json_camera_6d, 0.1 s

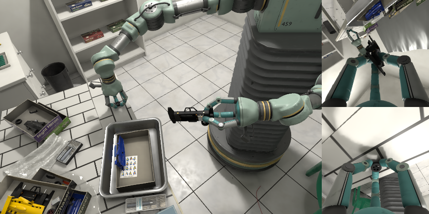R -207 -16 984, 8 66 74, 59 -64 50, 20, tips 0 -16 146, 16 10 146, -16 9 146. L 146 23 655, -96 7 25, -12 75 -65, 5, tips 0 17 145, 4 -5 142, -6 -5 142. Camera 1468, -8 -67 -74
{"right": {"position": [-0.207, -0.016, 0.984], "rotation": [-0.805, -0.395, 0.443, 0.587, -0.636, 0.500], "gripper": 0.020, "thumb": [0.000, -0.016, 0.146], "index": [0.016, 0.010, 0.146], "middle": [-0.016, 0.009, 0.146]}, "left": {"position": [0.146, 0.023, 0.655], "rotation": [0.234, 0.662, 0.712, -0.120, 0.747, -0.654], "gripper": 0.005, "thumb": [0.000, 0.017, 0.145], "index": [0.004, -0.005, 0.142], "middle": [-0.006, -0.005, 0.142]}}

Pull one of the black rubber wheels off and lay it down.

{"right": {"position": [-0.207, -0.016, 0.984], "rotation": [-0.805, -0.395, 0.443, 0.588, -0.636, 0.500], "gripper": 0.021, "thumb": [0.000, -0.017, 0.146], "index": [0.018, 0.010, 0.146], "middle": [-0.018, 0.010, 0.146]}, "left": {"position": [0.146, 0.023, 0.655], "rotation": [0.193, 0.833, 0.518, -0.176, 0.549, -0.817], "gripper": 0.009, "thumb": [0.000, -0.005, 0.133], "index": [-0.012, 0.011, 0.125], "middle": [0.009, 0.010, 0.126]}}
